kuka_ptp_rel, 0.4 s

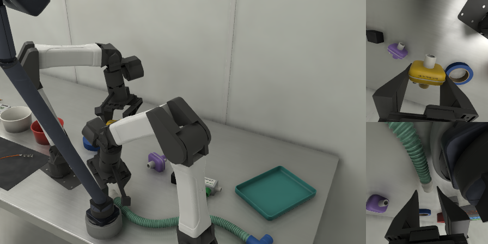R joints 88 8 115 34 99 11, 87 52 903, 16 39 -91, -96 26 -6, 45. L joints 22 -14 112 76 85 39, 228 186 1003, 6 -12 -99, -28 95 -13, 68. Camera -454 -655 1672, 66 54 -52, 64 -77 1

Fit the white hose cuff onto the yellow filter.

R: PTP_REL {A1 0.26, A2 1.90, A3 4.14, A4 -5.73, A5 0.00, A6 0.00}
R: GRIP(42.4)
L: GRIP(58.2)
